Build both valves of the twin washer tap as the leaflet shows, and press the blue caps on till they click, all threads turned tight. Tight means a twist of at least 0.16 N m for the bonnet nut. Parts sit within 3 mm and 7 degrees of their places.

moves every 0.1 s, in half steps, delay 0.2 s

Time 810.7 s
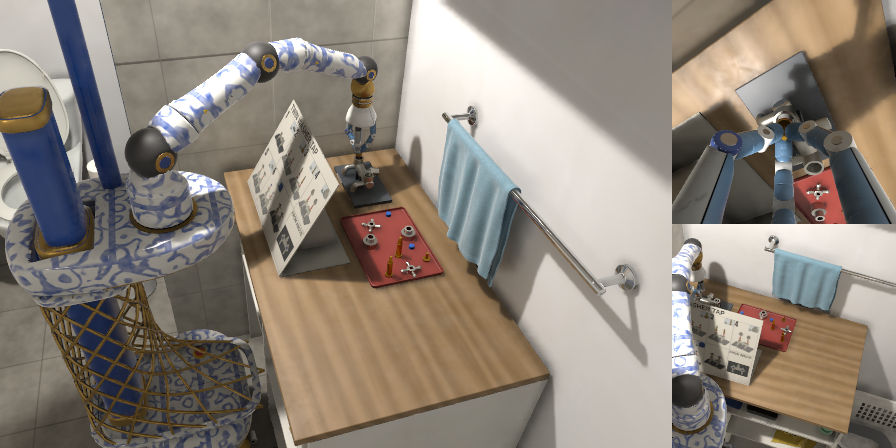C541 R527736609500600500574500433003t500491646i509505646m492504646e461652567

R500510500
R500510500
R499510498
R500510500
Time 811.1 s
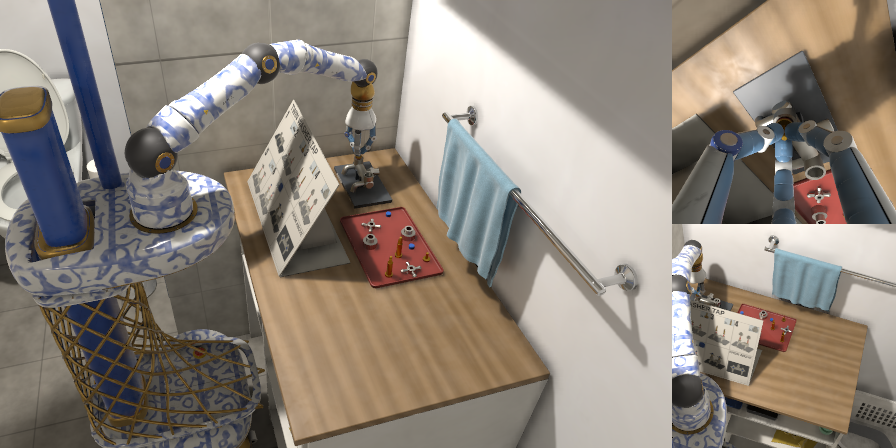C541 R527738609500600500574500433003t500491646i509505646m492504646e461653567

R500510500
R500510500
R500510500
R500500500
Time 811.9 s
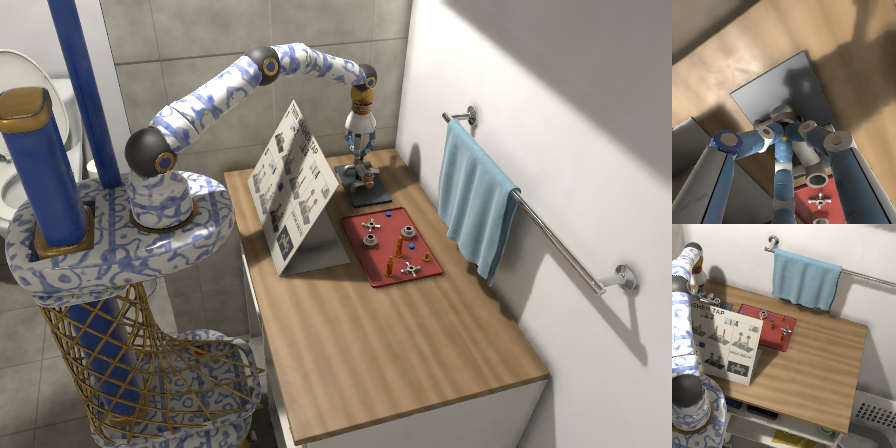C541 R527741609500600500574500433003t500491646i509505646m492504646e461654567

hold
Rm506498497
Rt500502499i497498498m503499498
Rt500499500i501500500m499500500
hold
Rt500498500i501501500m498501500
Rt500498500i502501500
Rt500496500i503502500m497502500
Rt500492500i506504500m494504500
Rt500491500i505503500
Rt500495501m495503501
Rt500499501i502501501
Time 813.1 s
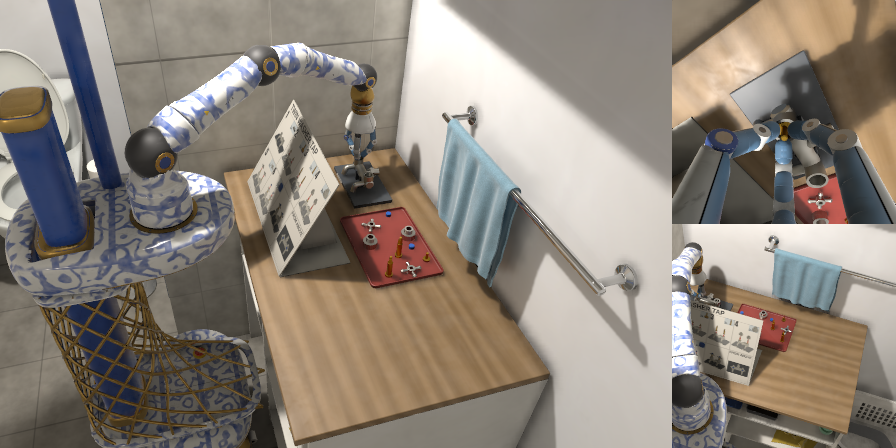C541 R527741609500600500574500433012t500485646i513507646m488506646e461654567

hold
Rt500501500
R500498500
hold
R499490498
R499480498
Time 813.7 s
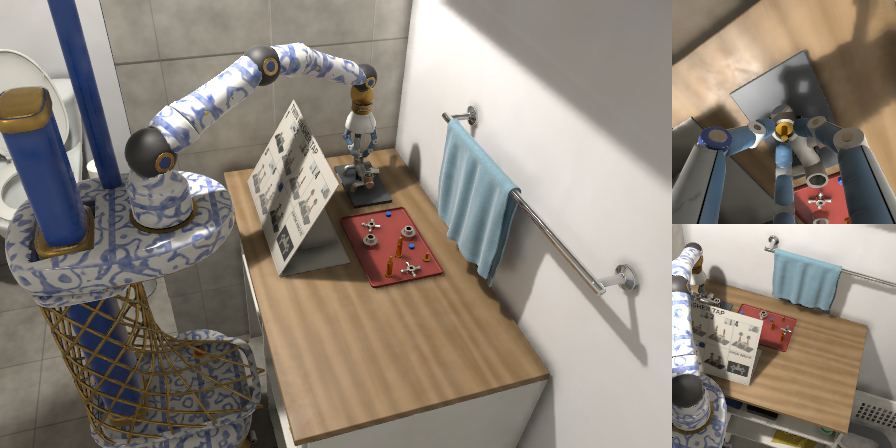C541 R527741609500600500574500433022t500481647i517510647m484509647e461654567

R502468493500498500500
R506458484499492498500
R513460459501484496500
R521472431501476496500
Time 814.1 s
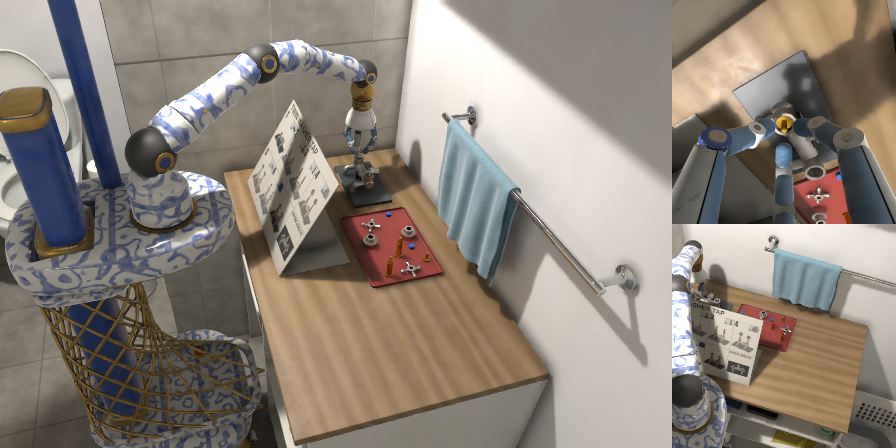C541 R527737608500600501574500433022t500481647i517510647m484509647e461652567

R528488410501474496500
R532500403501472496500
R531506401498472494500
R530508399498472494500
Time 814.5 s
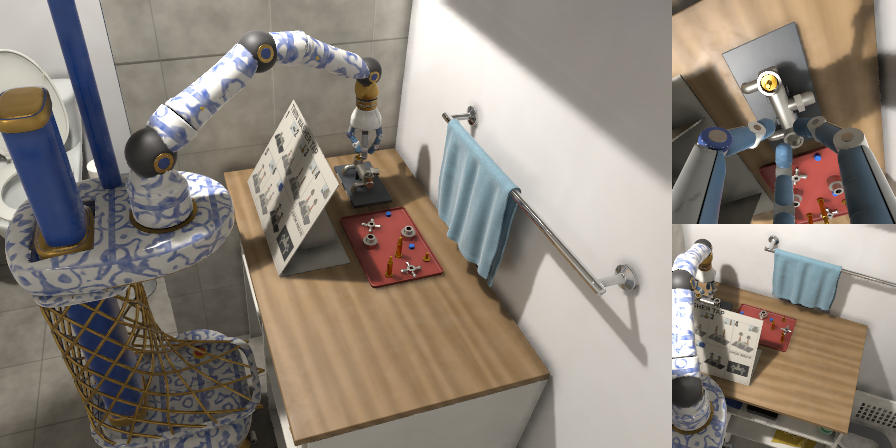C541 R531731595503600502584498445022t500481647i517510647m484509647e461642560

R531508401498472494500
R533506400498474494500
R530508399498474494500
R531508401498472494500
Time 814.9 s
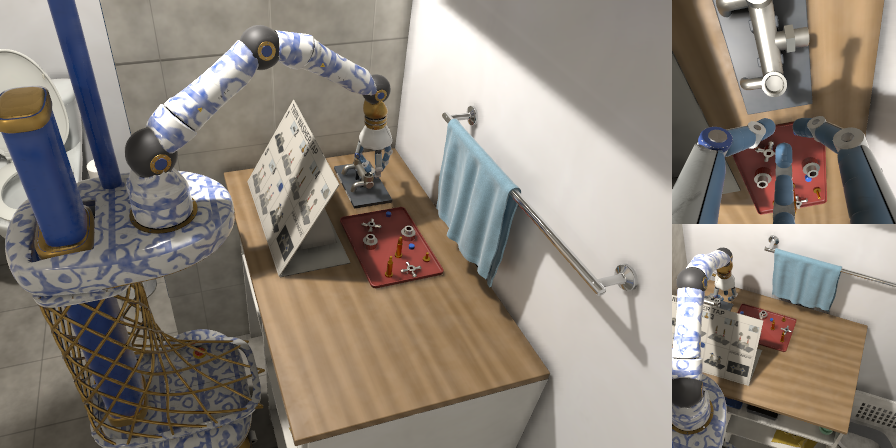C541 R538733574508600503593494465022t500481647i517510647m484509647e464635549

R533510400498472494500
R534510402498472494500
R538508403498474494500
R545508407498474494500
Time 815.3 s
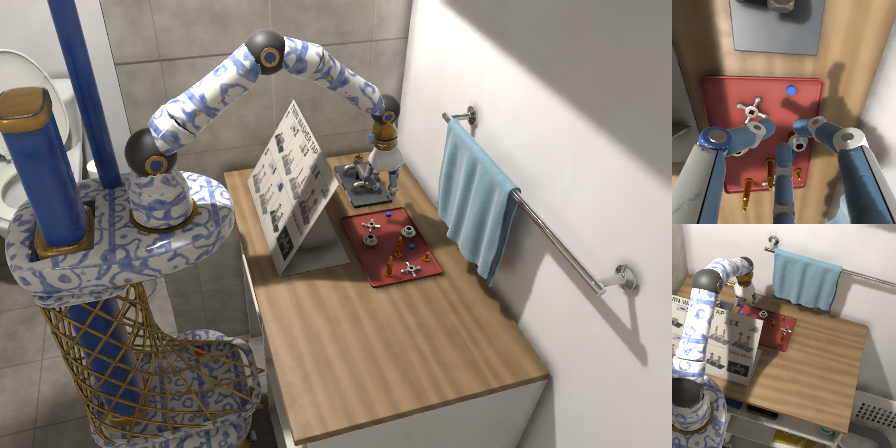C541 R545735552511599504598489485022t500481647i517510647m484509647e469633537

R553510413498472492500
R561510417498472492500
R566514426496472493500
R565520433496474493500
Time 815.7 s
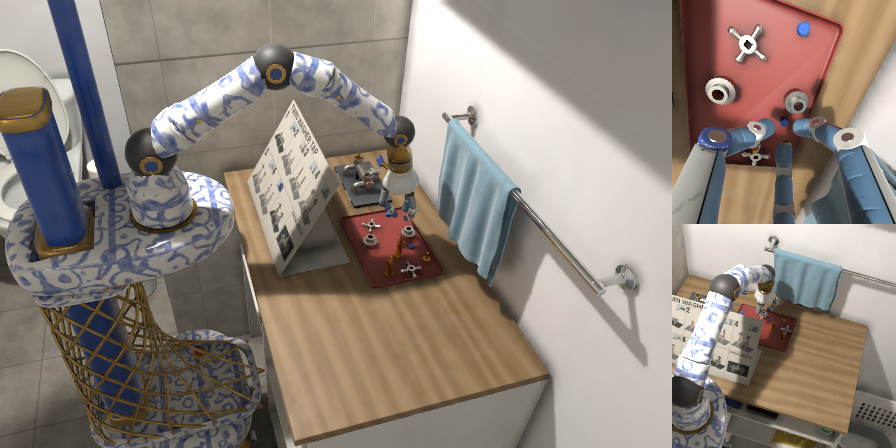C541 R555737532515599505599485505022t500481647i517510647m484509647e475636525

R552532449498478492500
R533542469498482494500
R515542487499488496500
R505534496
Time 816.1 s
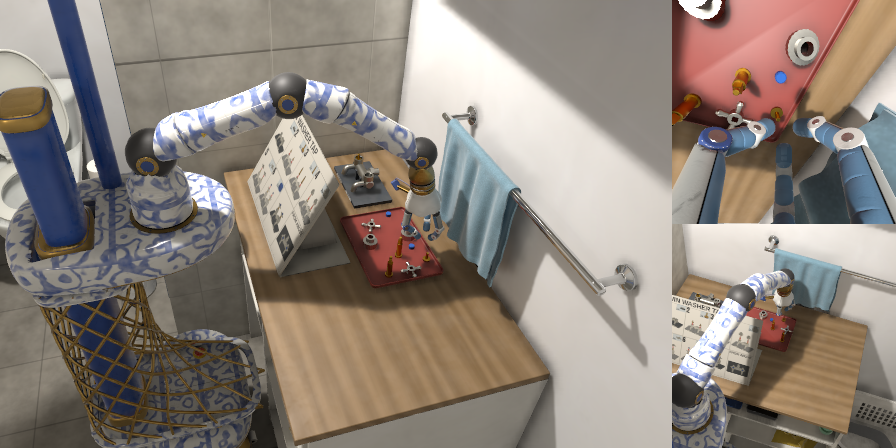C541 R568741518518598506595481524022t500481647i517510647m484509647e482648515

R500520500
R498508501499500498500
hold
hold
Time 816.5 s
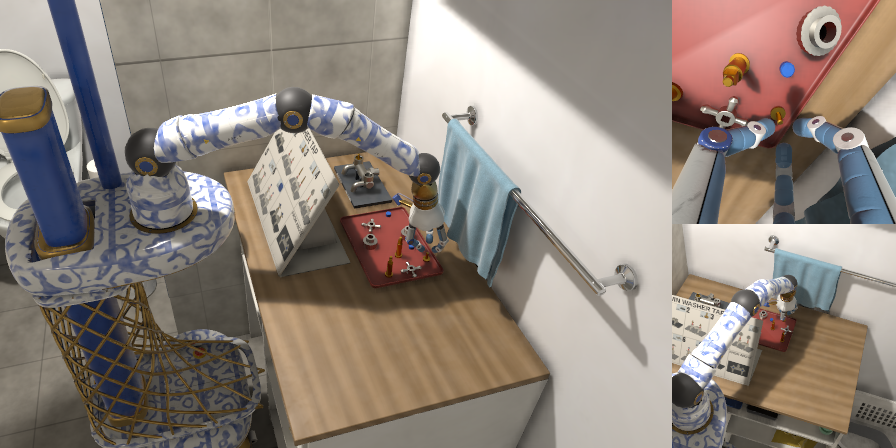C541 R570748516519598506593480529022t500481647i517510647m484509647e485653513

R500500500
R502510499
R502520499
R501526498
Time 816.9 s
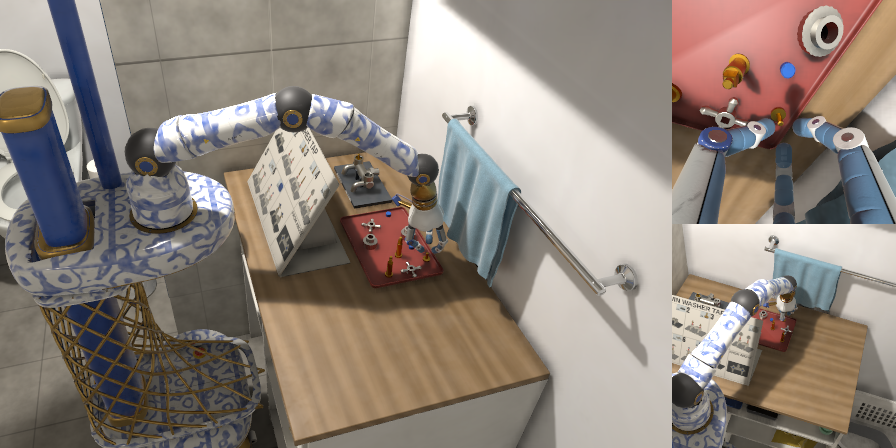C541 R570748516520598506593479530022t500481647i517510647m484509647e484653513

R501526498
R500520500
R500514500
hold
